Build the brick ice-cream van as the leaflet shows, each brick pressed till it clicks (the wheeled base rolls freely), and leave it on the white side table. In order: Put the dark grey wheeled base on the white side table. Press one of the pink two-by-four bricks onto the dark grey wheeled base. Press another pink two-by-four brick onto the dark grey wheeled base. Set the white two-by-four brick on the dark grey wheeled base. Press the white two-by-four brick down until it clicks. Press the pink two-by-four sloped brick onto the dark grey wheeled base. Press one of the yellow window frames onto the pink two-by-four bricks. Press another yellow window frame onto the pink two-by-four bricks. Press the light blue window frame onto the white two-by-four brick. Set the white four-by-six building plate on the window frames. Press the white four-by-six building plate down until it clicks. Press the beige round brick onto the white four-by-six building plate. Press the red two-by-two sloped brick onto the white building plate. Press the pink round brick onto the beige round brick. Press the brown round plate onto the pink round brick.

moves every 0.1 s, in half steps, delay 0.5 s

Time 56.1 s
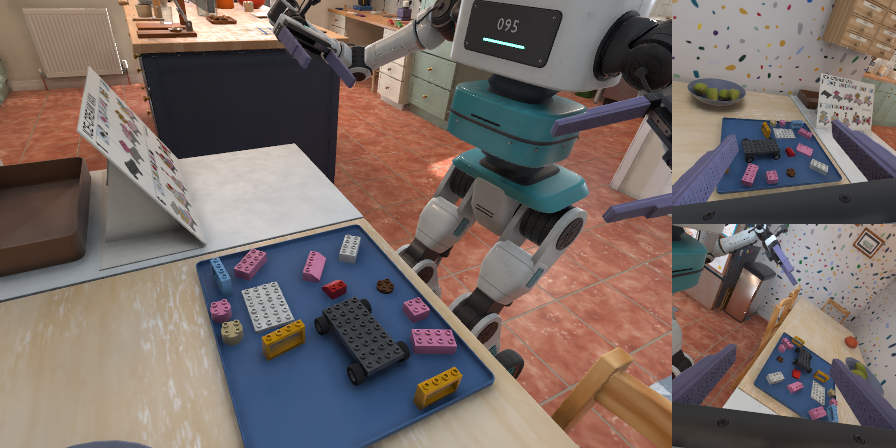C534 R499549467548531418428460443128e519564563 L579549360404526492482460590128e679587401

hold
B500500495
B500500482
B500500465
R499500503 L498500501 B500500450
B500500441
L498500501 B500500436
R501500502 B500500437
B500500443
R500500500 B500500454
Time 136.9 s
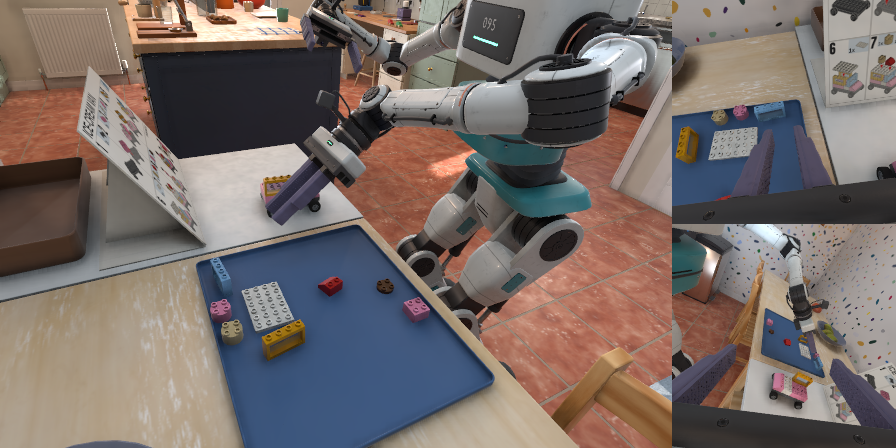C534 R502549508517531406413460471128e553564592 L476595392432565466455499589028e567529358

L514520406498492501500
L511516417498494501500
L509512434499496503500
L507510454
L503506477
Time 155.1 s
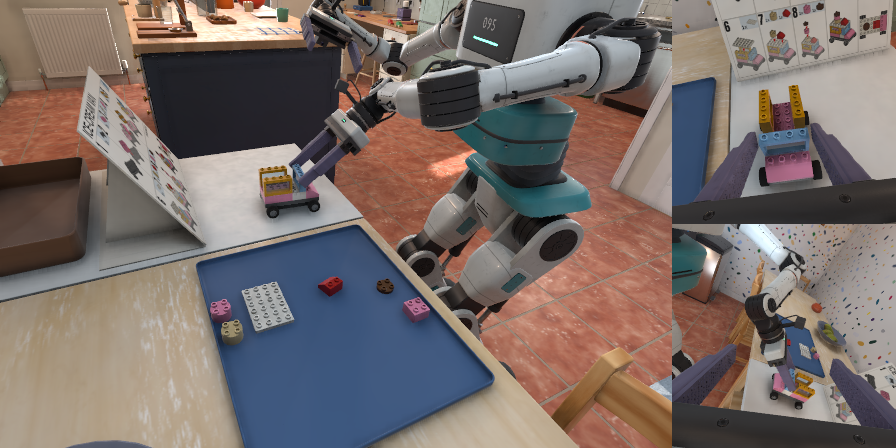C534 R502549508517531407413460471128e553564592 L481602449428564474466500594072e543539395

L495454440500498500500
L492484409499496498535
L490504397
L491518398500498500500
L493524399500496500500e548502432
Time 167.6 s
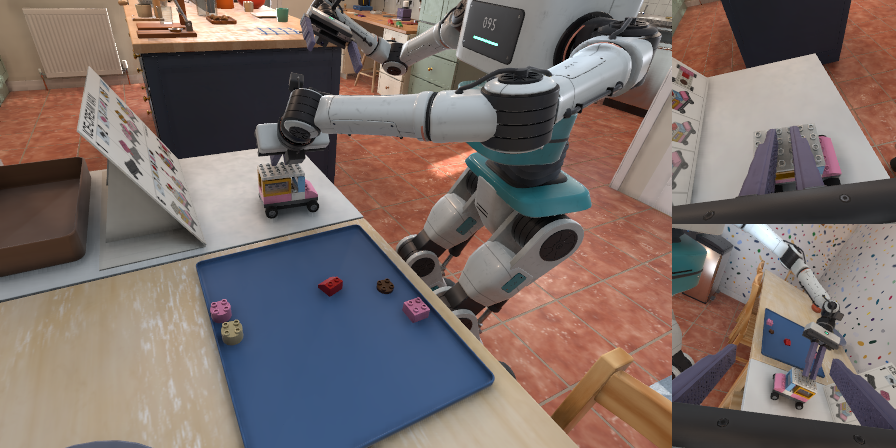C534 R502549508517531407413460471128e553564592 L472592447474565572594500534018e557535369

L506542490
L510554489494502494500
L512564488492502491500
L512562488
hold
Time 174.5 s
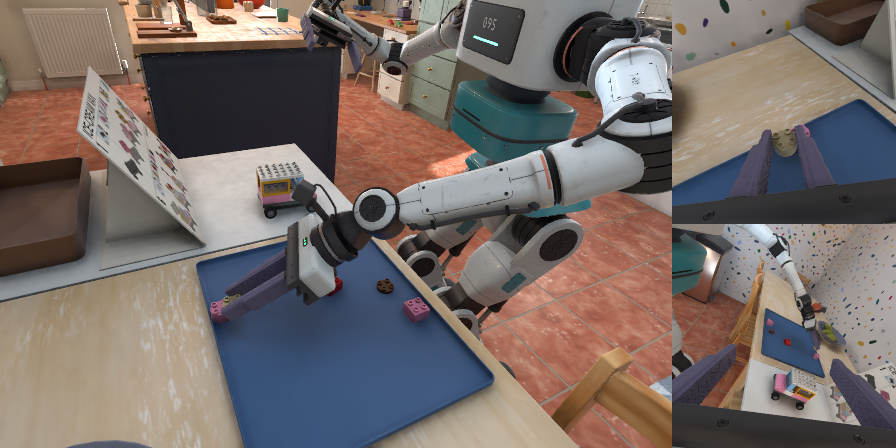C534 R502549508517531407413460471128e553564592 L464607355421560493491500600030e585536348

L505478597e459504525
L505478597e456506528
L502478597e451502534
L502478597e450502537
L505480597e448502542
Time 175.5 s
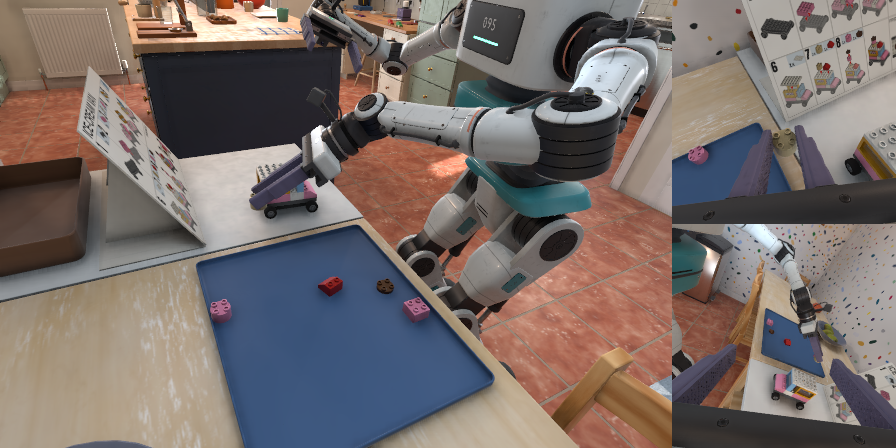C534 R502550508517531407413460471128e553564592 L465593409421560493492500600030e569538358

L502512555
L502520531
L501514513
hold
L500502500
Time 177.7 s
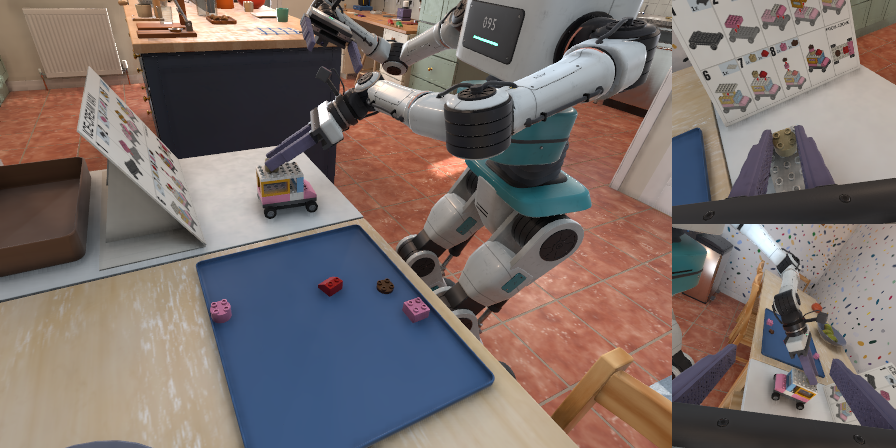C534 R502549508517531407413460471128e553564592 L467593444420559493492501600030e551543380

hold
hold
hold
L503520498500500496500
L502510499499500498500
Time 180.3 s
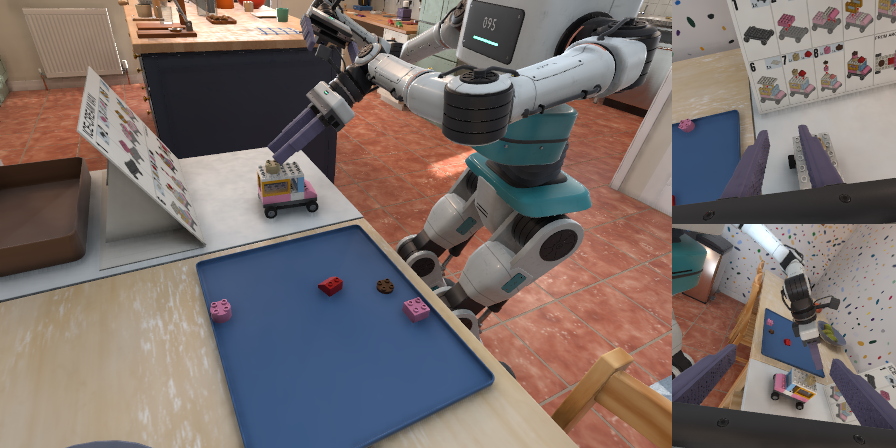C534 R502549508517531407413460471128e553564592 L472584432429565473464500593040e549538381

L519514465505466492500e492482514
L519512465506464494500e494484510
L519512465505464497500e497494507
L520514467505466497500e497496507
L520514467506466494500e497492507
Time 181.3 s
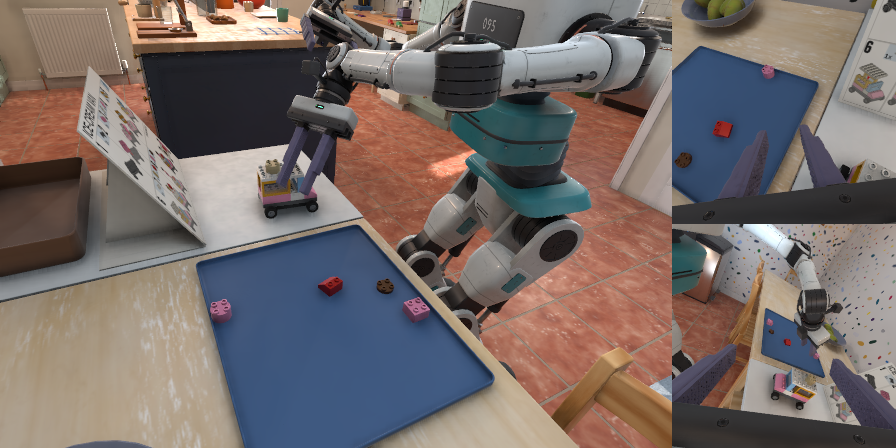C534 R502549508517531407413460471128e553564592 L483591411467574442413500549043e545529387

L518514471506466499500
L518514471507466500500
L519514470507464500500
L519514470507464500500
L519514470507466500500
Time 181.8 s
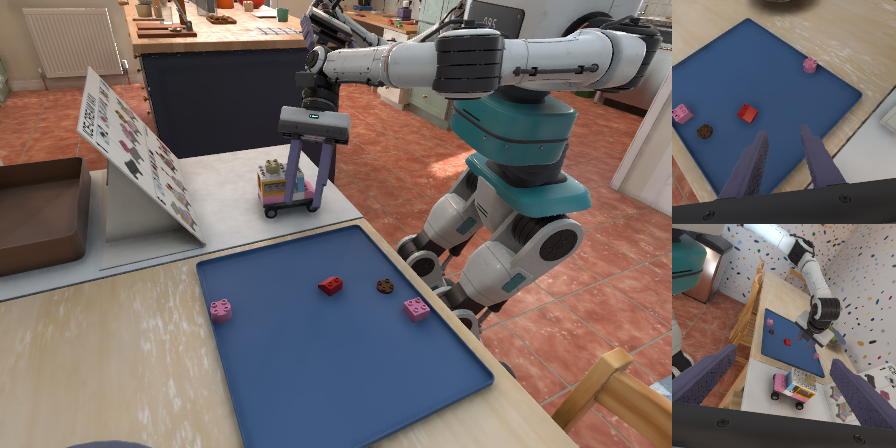C534 R502549508516531406413460471128e553564592 L488594402490579440401500517043e545525388

L518514468505466501500
L518514468507466503500
L520514467507466503500
L521516464507466503500
L521518464507466503500
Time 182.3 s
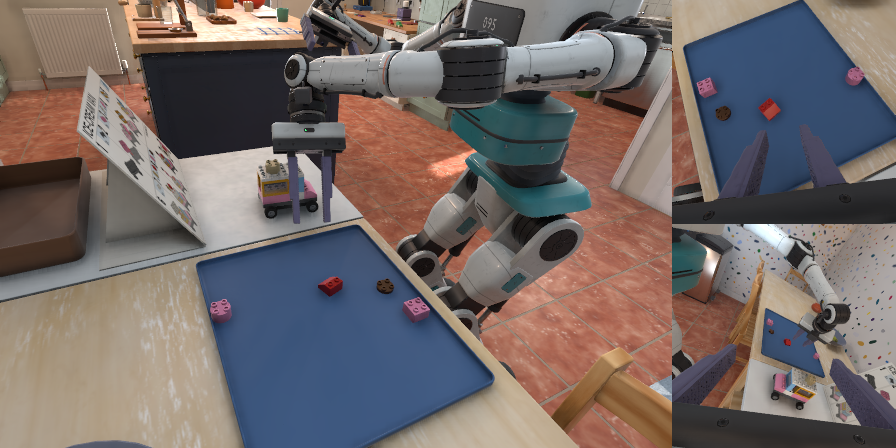C534 R502549508517531407413460471128e553564592 L494598394510583446402500482043e546528386

L521520462505466504500
L519518461505470504500
L515516467504474502500
L509510483501486502500
hold
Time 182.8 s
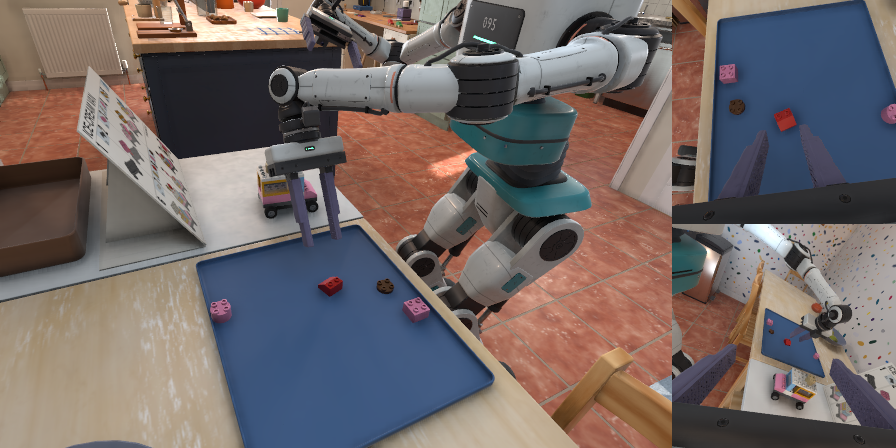C534 R502549508517531407413460471128e553564592 L499602384524587457413500451043e549531380

L500500500500500500500
hold
L500502500
L498514501
L497528502
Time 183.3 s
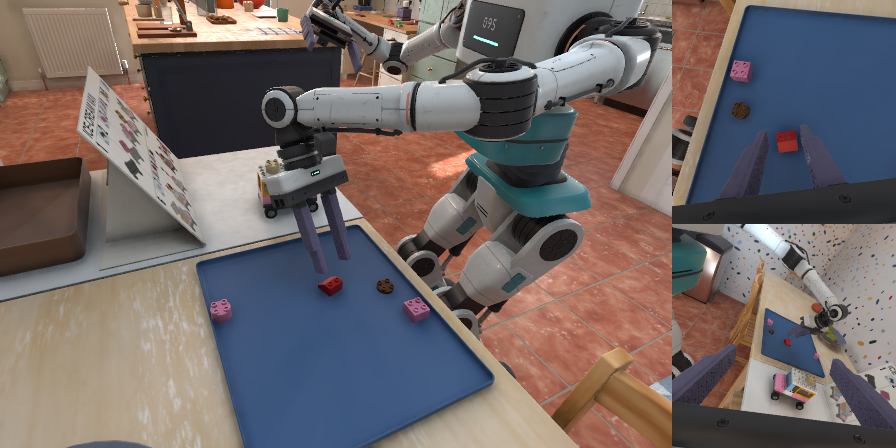C534 R502549508517531407413460471128e553564592 L504607376532589468428500430043e553534374

L497536502
L500538500
L500532500
L500524500
L498514501
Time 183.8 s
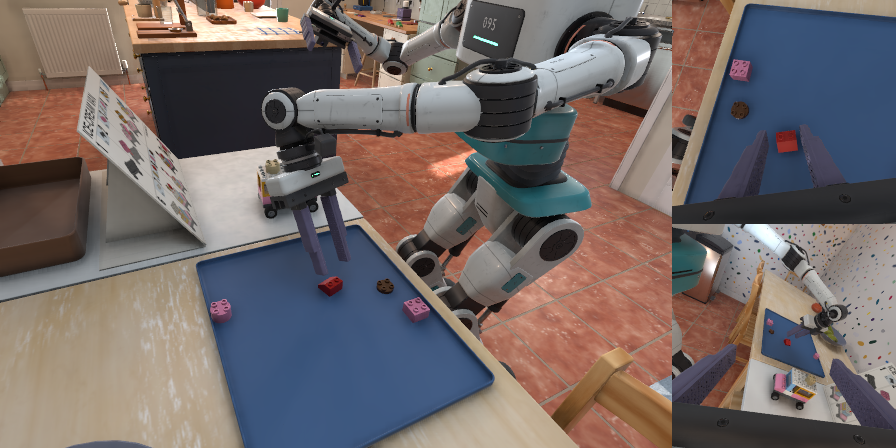C534 R502549508517531407413460471128e553564592 L504608376532589468428500430043e553534375

L500506500
hold
L500502500500500500460
L500500500500500500460
L500500500500500500460
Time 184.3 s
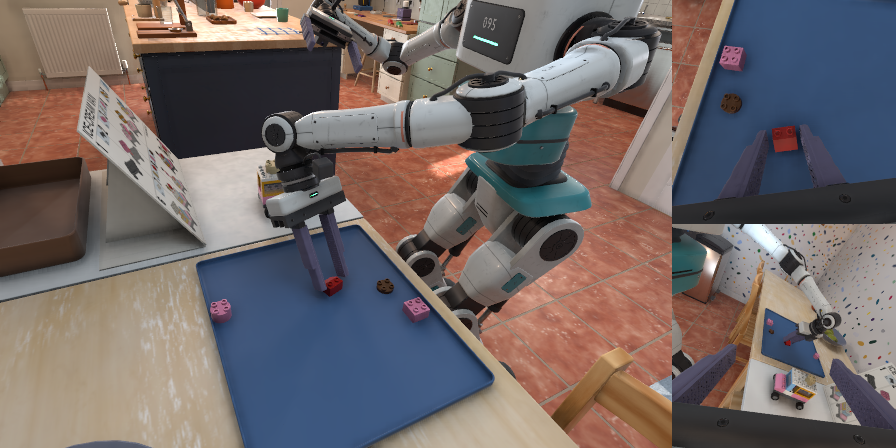C534 R502549508517531407413460471128e553564592 L503617376532589468428500430043e552539377

hold
hold
L500500500500500500469
hold
hold
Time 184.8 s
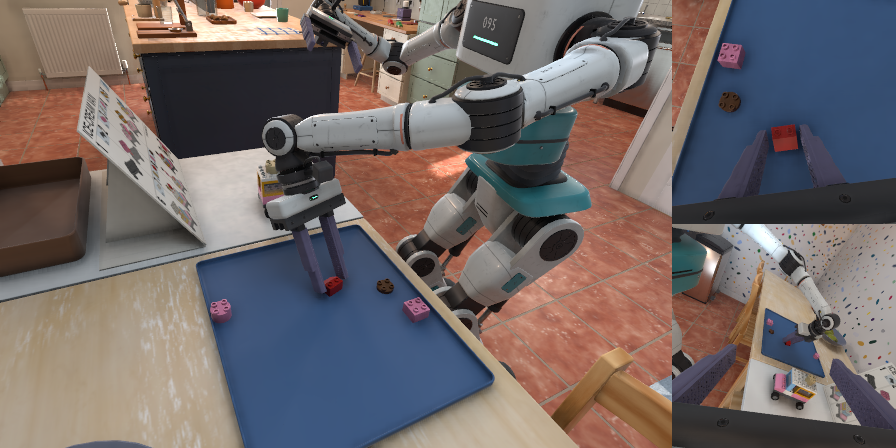C534 R502549508517531407413460471128e553564592 L503618376532589468428500430043e552539377

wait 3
L497480507500508500500
L493462516500518500500
L490456529500526500500
L485460541500534500500
L484468547500536500500
L486474546499536498500
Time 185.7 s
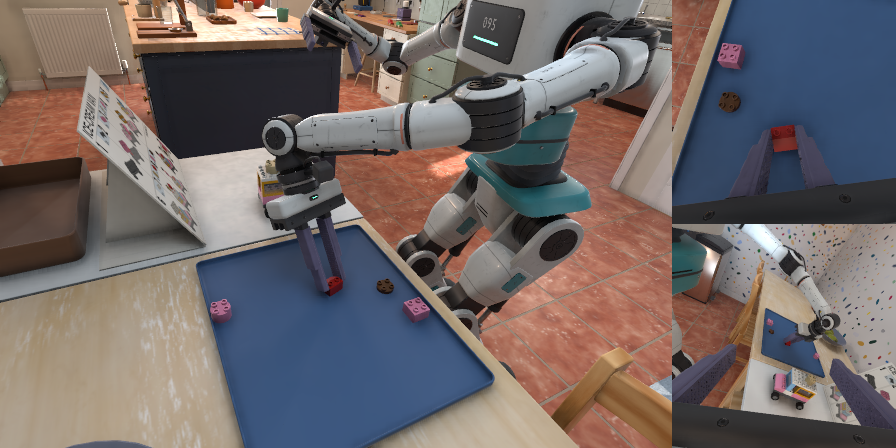C534 R502549508517531407413460471128e553564592 L503617376532589467428500431031e552539377

L484476544499536498500
L483480543500536500500
L483482543502536499500
L485482541502536499500
L485484541500536500500
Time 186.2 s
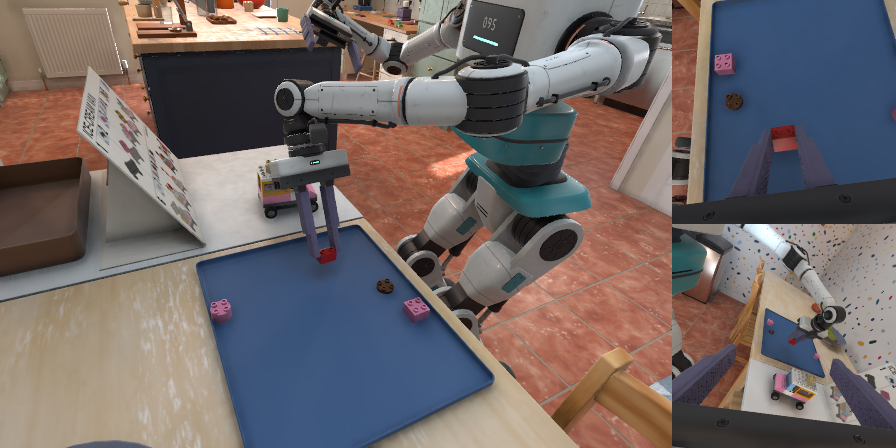C534 R502549508517531407413460471128e553564592 L500607386520589459411500455031e551534377

L485486541500536500500
L484486540500536500500
L484486540501536502500
L485486541503536501500
L485484541502536499500
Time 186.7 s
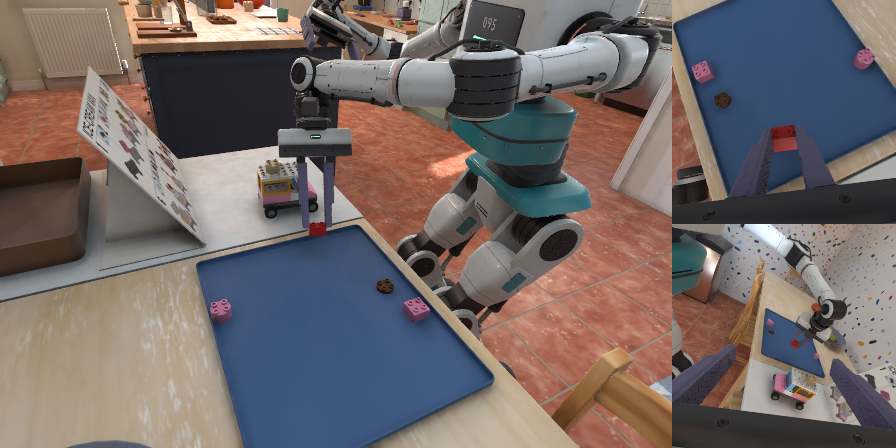C534 R502549508517531407413460471128e553564592 L495601398505589455401500489031e549530380

L485484541500536500500
L487486540500536500500
L486486543500536500500
L486484543500536500500e496480509
L486484546500536500500
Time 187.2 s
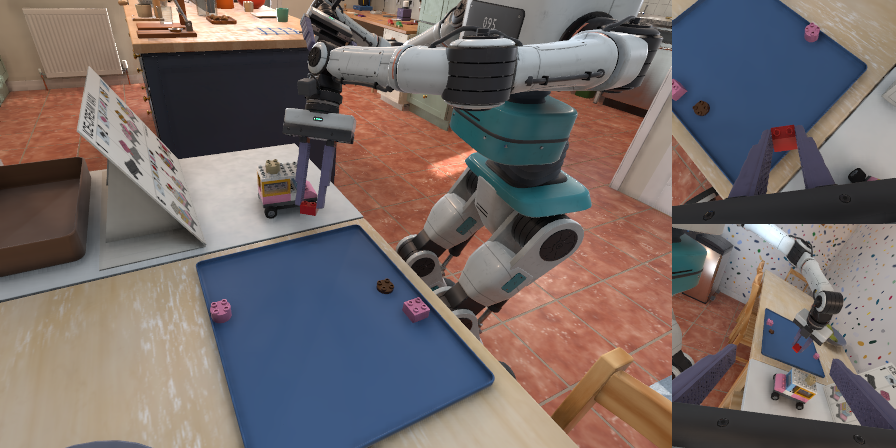C534 R502549508517531407413460471128e553564592 L491597409489589456403500524031e547527383

L486486546500536500500
L486486546501536502500
L485486549503536501500
L485486553502536499500
L484488556500536500500
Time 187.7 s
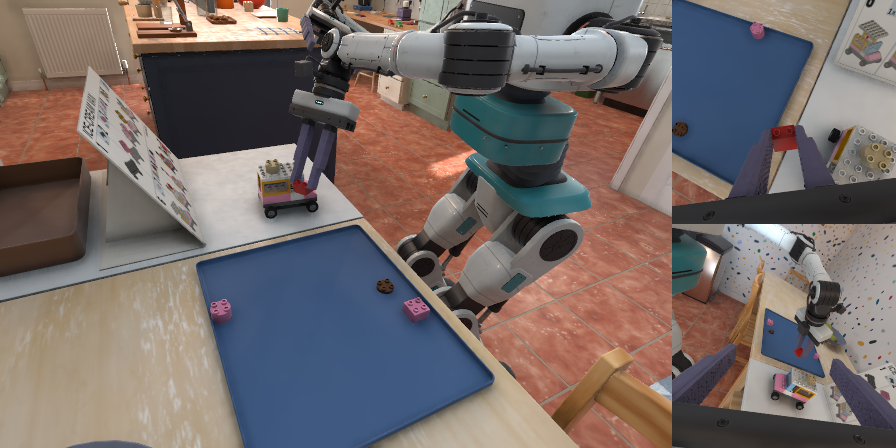C534 R502550508517531407413460471128e553564592 L487593421474589462418500557031e546523385

L482494560500536500500
L483502561500534500500
L488516547501528502500
L491524528501522502500
L497518511
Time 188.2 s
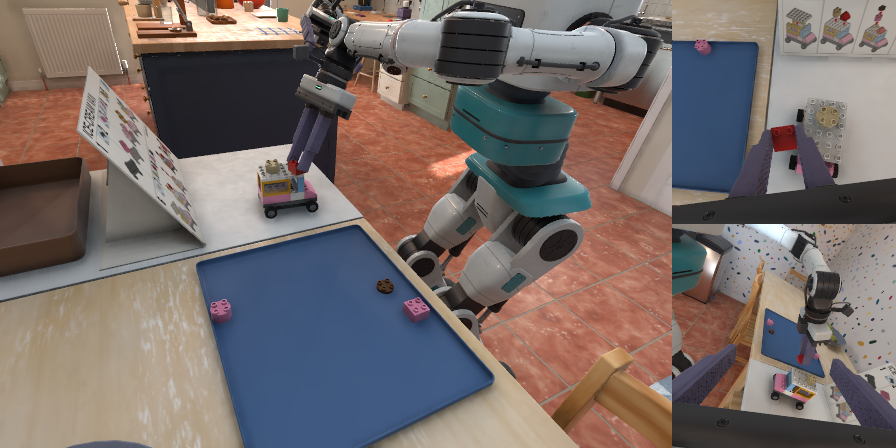C534 R502549508517531407413460471128e553564592 L483589434464589473439500580031e545520388

L499506503
hold
L500500500500500500500
hold
L500502500
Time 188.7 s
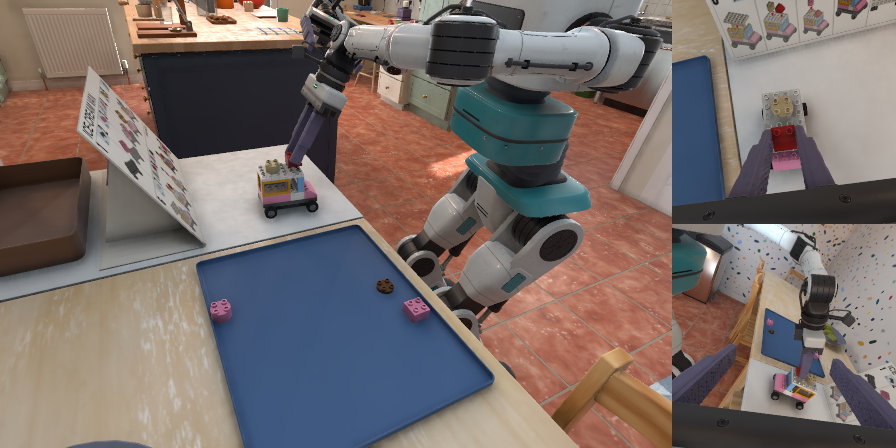C534 R502549508517531407413460471128e553564592 L479592448457589484466500594031e543522393

L502506499
L502506499
L500504500
hold
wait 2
L500502500499500498500
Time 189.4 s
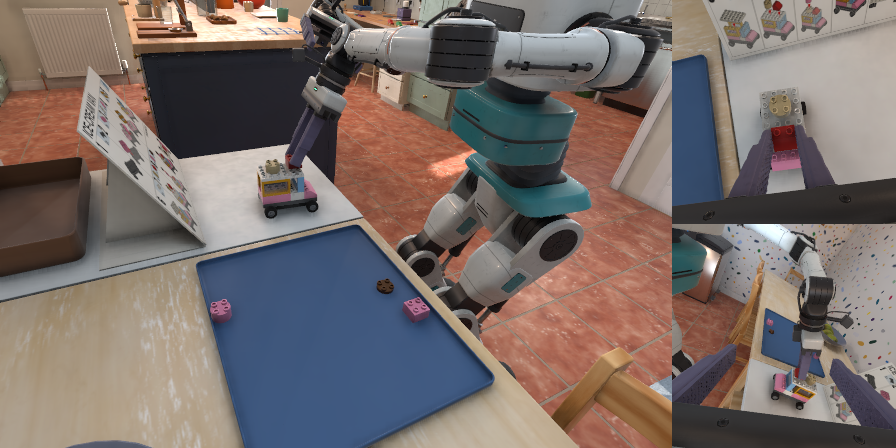C534 R502549508517531407413460471128e553564592 L479593448457589485466500594031e543523392

L502504499
L502504499
L500506500
L500510500
L503514501501500497500
L506522499
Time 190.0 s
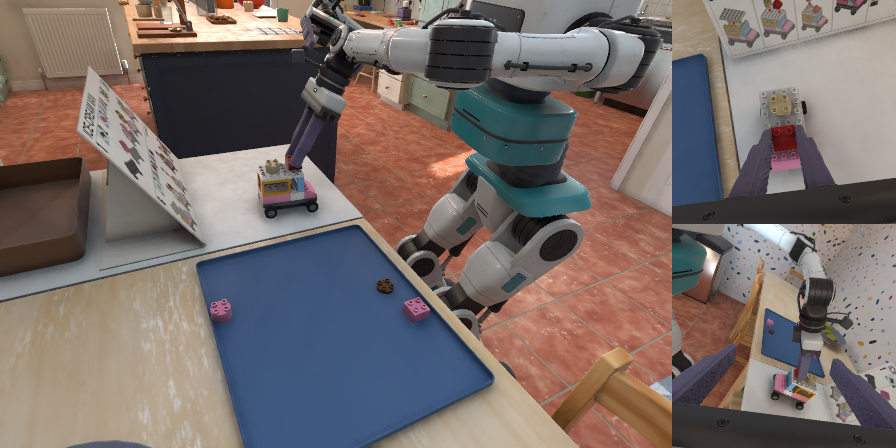C534 R502549508517531407413460471128e553564592 L479594448458589484466501594031e543523393

L506528499501500495500
hold
L506524499
hold
L503524498
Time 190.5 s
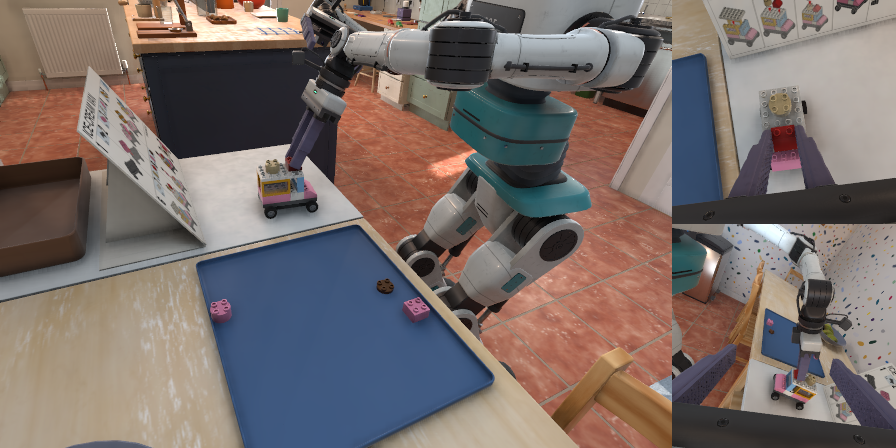C534 R502549508516531407413460471128e553564592 L479595448458589484466500594031e543524393

hold
hold
hold
L504516500501500497500
L503506501
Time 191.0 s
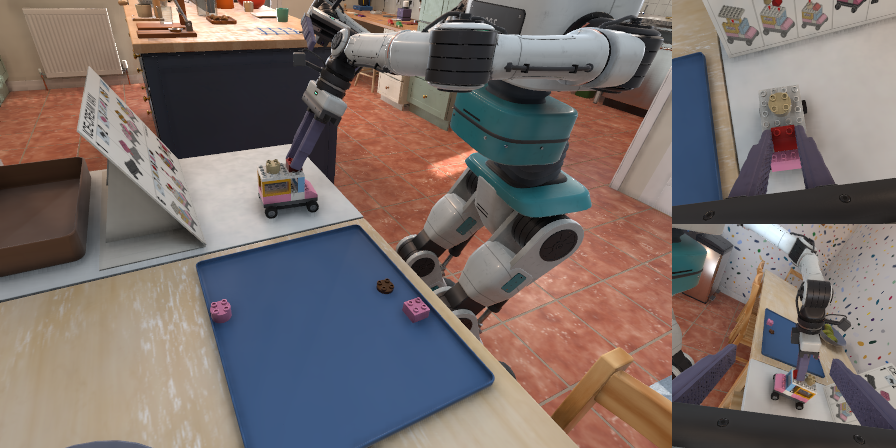C534 R502549508516531406413460471128e553564592 L479595448457589484466500594031e543524393

L500504500500500500500
L500502500500500500510
hold
hold
hold
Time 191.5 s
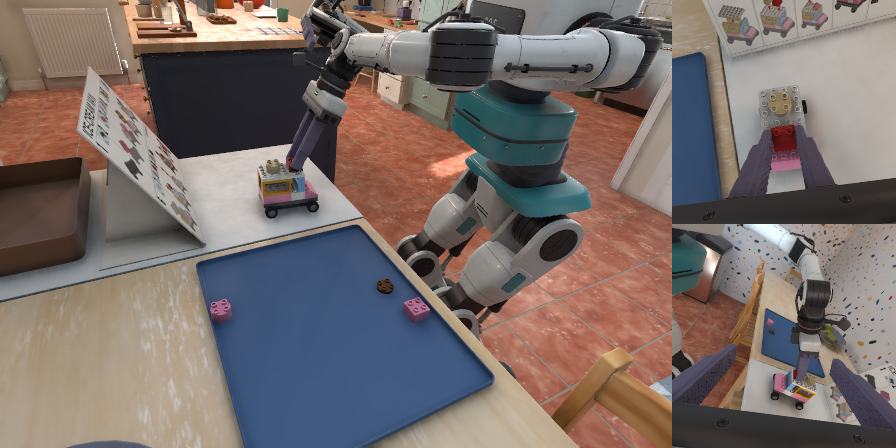C534 R502549508517531406413460471128e553564592 L480595448457589485466500594031e543524393

L499496498
L499478498
L498458497
L493452472499502503500
L484458442498504508500
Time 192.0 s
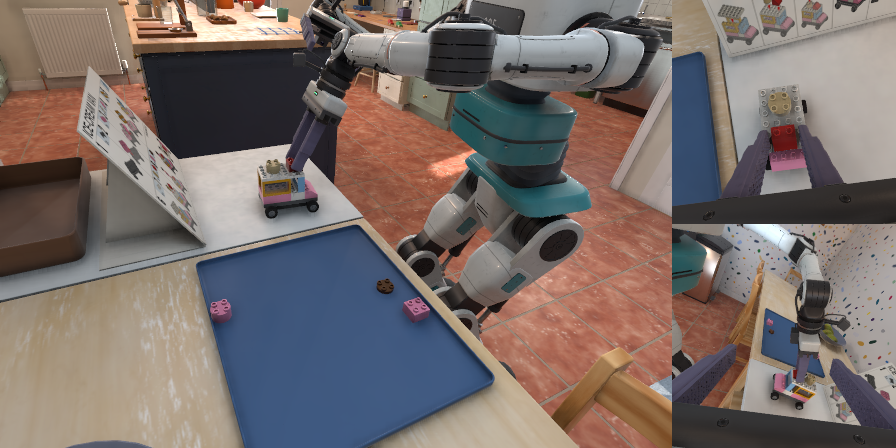C534 R502549508517531407413460471128e553564592 L480595448458589485466500594041e543524393

L479482417497504511500
L475506403496504512503e534500433
L473522397496504512500e539508432
L473526400497504514500e543514435
L474528402495506515500
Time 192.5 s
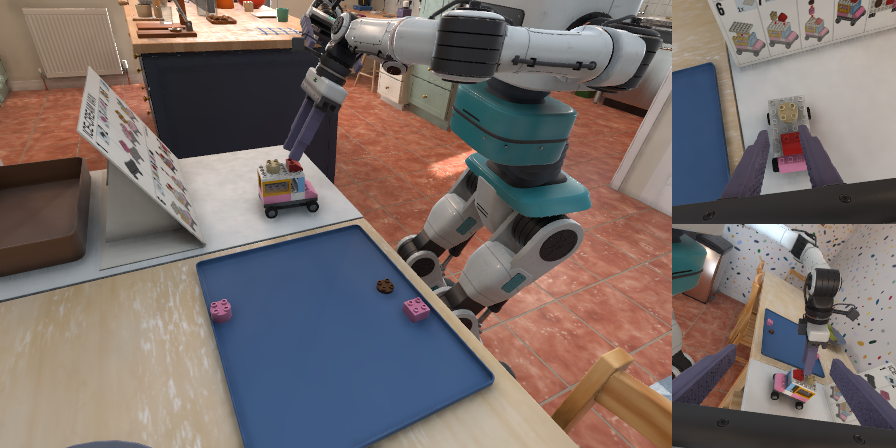C534 R502549508517531406413460471128e553564592 L478586443456588484467500594041e544520390

L473526400494506517500
L473526400496506516500
L474528402496506516500
L474528402496504516500e547518458
L474528402496504516500e543516467
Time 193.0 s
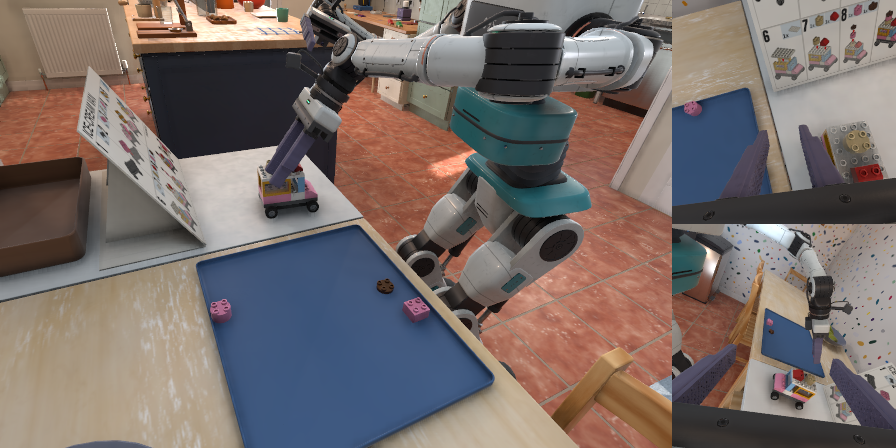C534 R502550508516531406413460471128e553564592 L471590416445582483471500596044e554521372

Re501498497 L473526400496506516500
L475526400498506515500
L477530407498504513500e527522484
L478522416497502511500e514512492
L485520432498502508500e507512496
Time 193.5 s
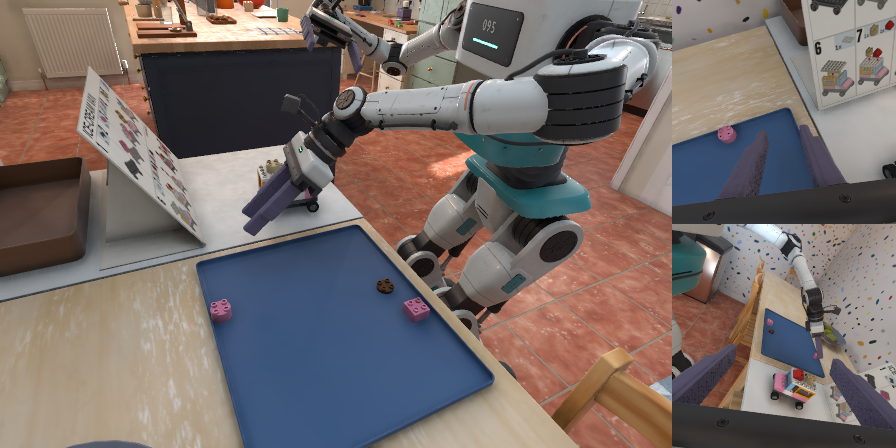C534 R502550508517531407413460471128e553565592 L464597388432571483476500597044e567527358

L487514452
L495506475499500503500
hold
L500500500
hold
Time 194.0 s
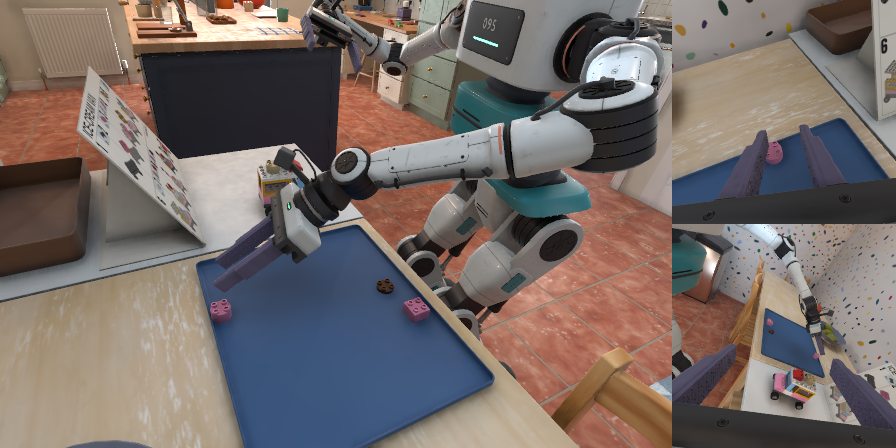C534 R502550508516531406413460471128e553565592 L458605363423562485481500598044e575533353

L500502500
L500514500
L500528500
L500536500
L500538500
L502534499
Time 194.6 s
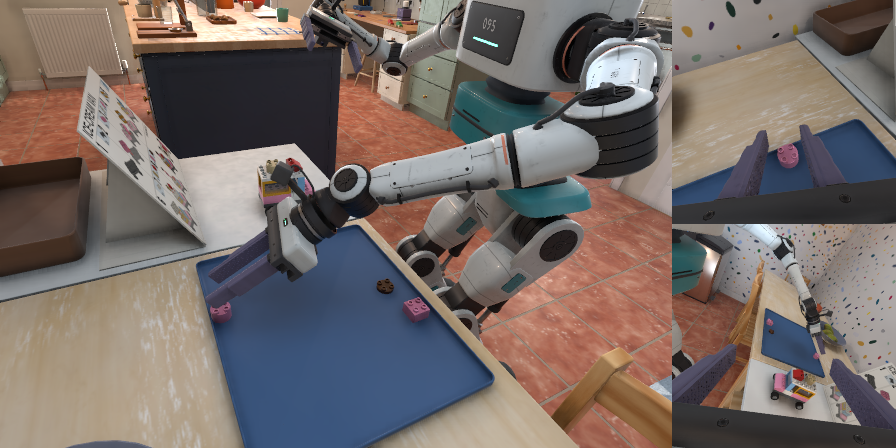C534 R502549508517531407413460471128e553565592 L457606358422560485481500598044e576534352

L501524502
L500512500
L500506500
hold
hold
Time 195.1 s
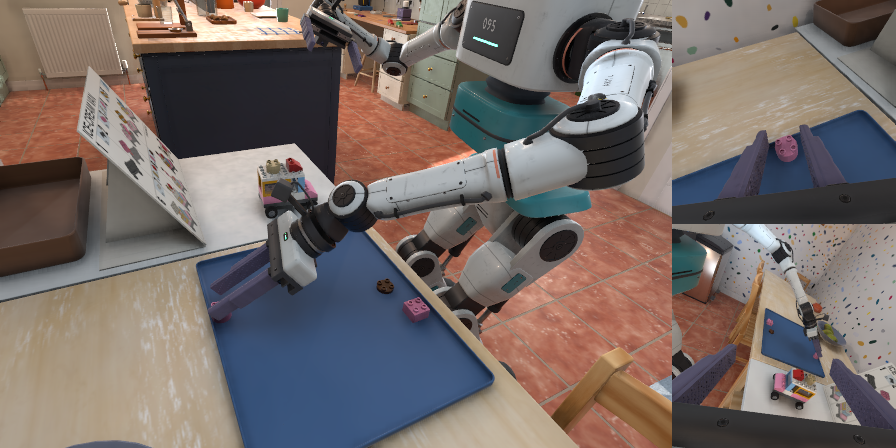C534 R502549508517531407413460471128e553565592 L457613358422560485481500598044e575539354

L500500500500500500460
L500500500500500500460
L500500500500500500460
L500500500500500500467
hold
hold
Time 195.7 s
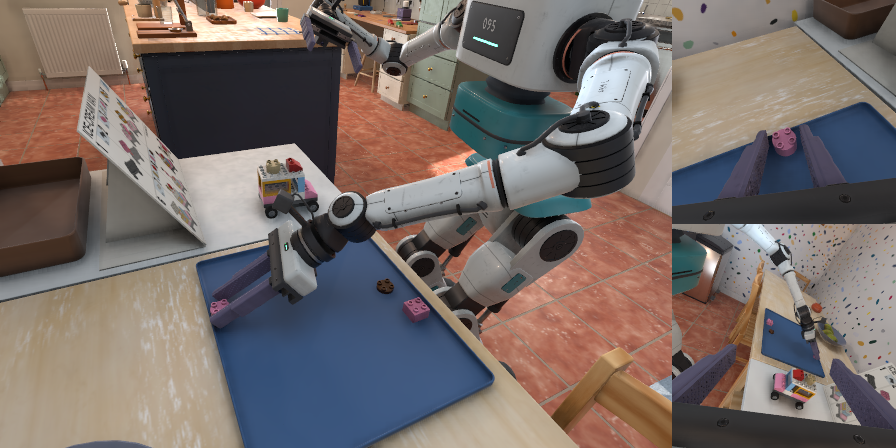C534 R502549508517531407413460471128e553565592 L457617358422560485481500598044e575542354

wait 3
L501480502
L502460508e502470492
L503450533500502500500
L506450561
L510454580500502500500
L511460589500504500500
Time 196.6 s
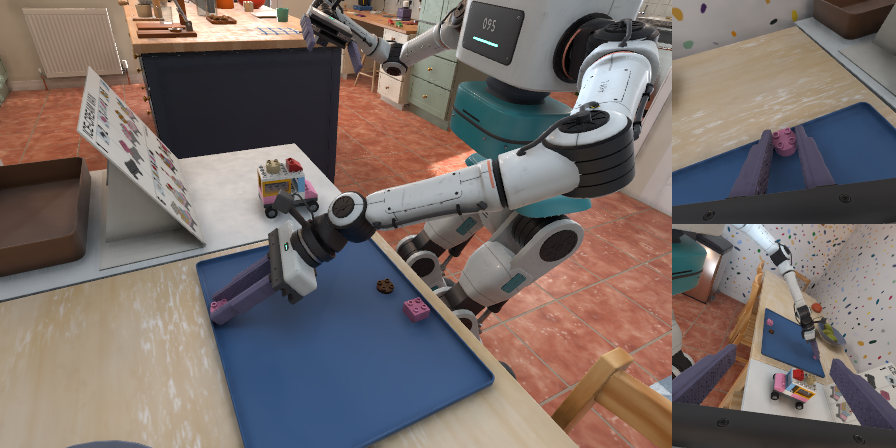C534 R502549508517531407413460471128e553565592 L457617358422560485481500598030e575542354

L511466596e483488510
L512468598502504499500e476486514
L512470598500506500500e472492519
L511470596e468496524
L512470598500504500500e464496529
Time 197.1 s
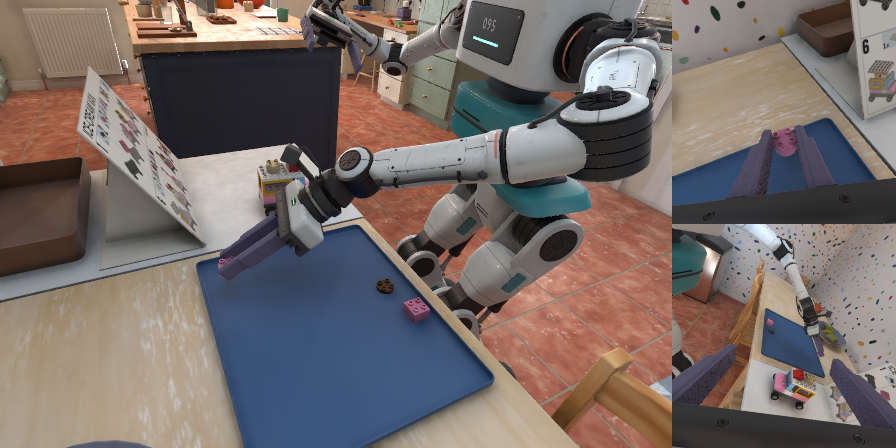C534 R502549508517531407413460471128e553565592 L459603373421560486483500598030e576536353

L512472598e464490529
L512470598500504500500
L514470597500504500500
L514472597500504500500
L512476598500504500500e457488549
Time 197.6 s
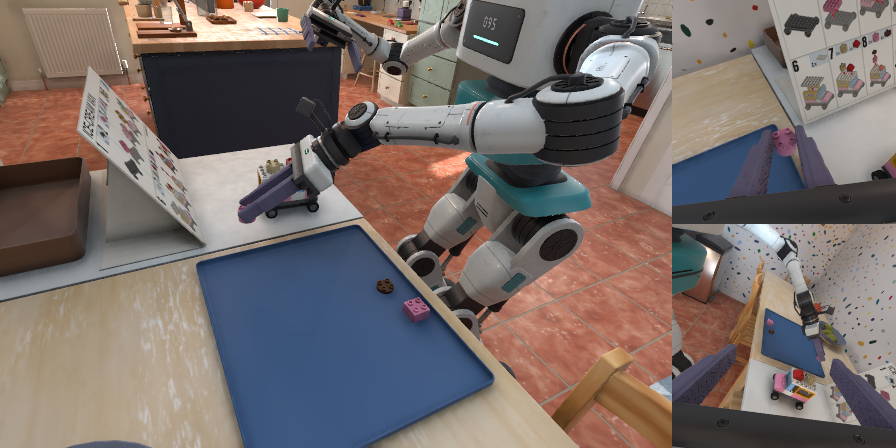C534 R502549508517531407413460471128e553564592 L462594400421560489486500599030e569533357

L510482592500504500500
L510490580
L508504556502502499500
L504514535
L501510518
